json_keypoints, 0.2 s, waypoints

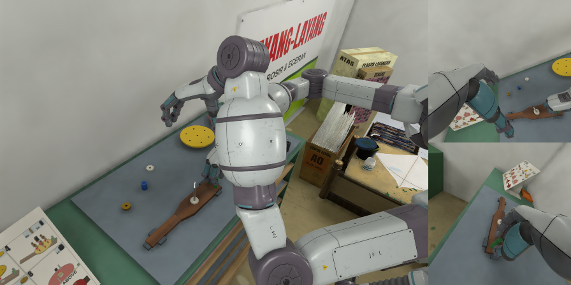R 733 97 904, 0 3 -100, 42 91 3, 23, tips 21 36 153, 34 80 154, 9 80 154. L 759 266 1247, 0 0 -100, -100 0 0, 119, tips 21 14 152, 34 -129 154, 9 -130 154. Base. Camera 499 808 1677, 27 -73 -63, -92 -39 7
{"right": {"points": [732.9, 93.3, 1023.5, 724.2, 77.3, 902.9, 742.2, 116.8, 904.2], "thumb": [21.5, 36.1, 153.3], "index": [33.6, 79.8, 154.4], "middle": [8.9, 80.1, 154.3]}, "left": {"points": [758.6, 266.5, 1367.5, 689.1, 266.1, 1247.5, 828.1, 266.2, 1247.4], "thumb": [21.3, 13.7, 151.9], "index": [33.7, -129.3, 153.7], "middle": [8.9, -130.1, 154.5]}, "base": [0.0, 0.0, 0.000]}

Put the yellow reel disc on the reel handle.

{"right": {"points": [732.9, 93.4, 1023.5, 724.1, 77.2, 902.9, 742.3, 117.0, 904.2], "thumb": [21.6, 35.8, 153.4], "index": [33.6, 79.7, 154.4], "middle": [8.9, 80.0, 154.4]}, "left": {"points": [758.7, 266.4, 1367.7, 689.2, 266.0, 1247.8, 828.2, 266.1, 1247.7], "thumb": [21.3, 13.5, 151.9], "index": [33.1, -129.5, 153.6], "middle": [9.0, -130.1, 154.5]}, "base": [-0.2, 0.0, 0.000]}
